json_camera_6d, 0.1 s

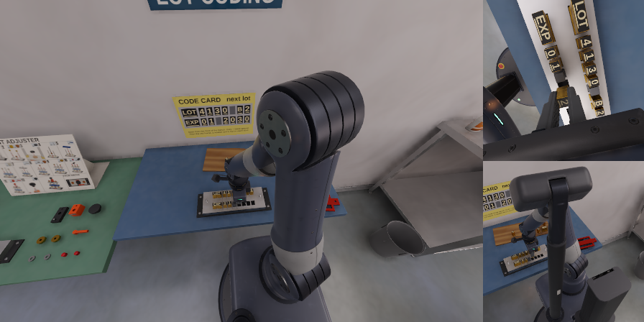R -11 162 687, 1 64 77, -11 -76 64, 15. Base. Head -6 50. Camera 713, 0 -64 -77
{"arm": {"position": [-0.011, 0.162, 0.687], "rotation": [-0.994, 0.091, -0.065, -0.111, -0.761, 0.639], "gripper": 0.015}, "base": [0.000, 0.000, 0.000], "head": [-0.109, 0.879]}

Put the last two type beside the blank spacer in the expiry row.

{"arm": {"position": [-0.011, 0.173, 0.700], "rotation": [-0.994, 0.087, -0.070, -0.112, -0.767, 0.632], "gripper": 0.000}, "base": [0.000, 0.000, 0.000], "head": [-0.109, 0.879]}
